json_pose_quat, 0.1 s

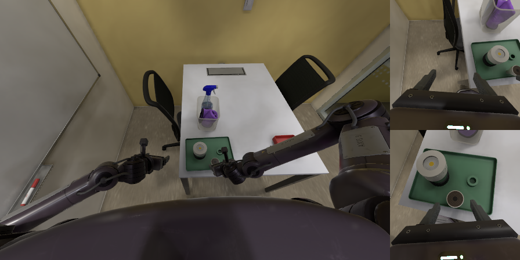R 362 -149 91, 49 12 -86, 25 -97 0, 74. L 386 156 189, 56 -13 -82, -22 -98 0, 92. Base. Head -5 56. Camera 125 -5 784, 56 -5 -83, -8 -100 0
{"right": {"position": [0.362, -0.149, 0.091], "rotation": [0.031, -0.957, -0.121, -0.262], "gripper": 0.074}, "left": {"position": [0.386, 0.156, 0.189], "rotation": [0.033, 0.948, -0.104, 0.298], "gripper": 0.092}, "base": [0.000, 0.000, 0.000], "head": [-0.081, 0.971]}

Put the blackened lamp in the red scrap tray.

{"left": {"position": [0.387, 0.156, 0.189]}, "head": [-0.083, 0.971]}
